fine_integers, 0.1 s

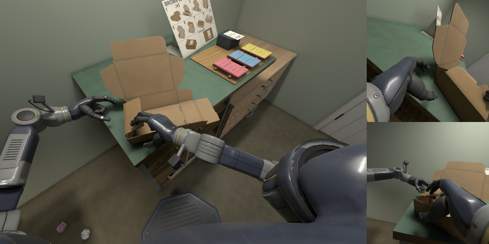R 367 63 897, 26 73 -63, 77 24 59, 66, tips 15 6 124, 24 88 125, 6 88 125, -10 40 66, -21 39 59. L 535 184 864, -26 -88 -41, -96 28 0, 73, tips 15 -3 125, 24 -91 125, 6 -91 125, -10 -40 66, -21 -39 60. Base. Head -14 54. Camera 103 -17 1298, 56 -15 -81, -25 -97 0
36741,6344,89712,-13457,-23513,-12608,6648,1494,619,12438,2399,8778,12515,638,8756,12501,-998,4035,6557,-2148,3878,5922,53455,18382,86438,12551,-16672,8104,7261,1483,-322,12452,2368,-9058,12520,627,-9107,12546,-971,-4013,6603,-2074,-3928,5966,0,0,0,-2508,9496

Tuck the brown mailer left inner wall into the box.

36706,6345,89667,-13472,-23493,-12577,6484,1495,611,12436,2396,8782,12513,525,8407,12475,-1005,3998,6592,-2129,3888,5926,53879,14453,86442,12551,-16655,8176,7280,1491,-303,12449,2364,-9073,12519,626,-9102,12550,-982,-4026,6638,-2044,-3930,5979,2,1,0,-2485,9493
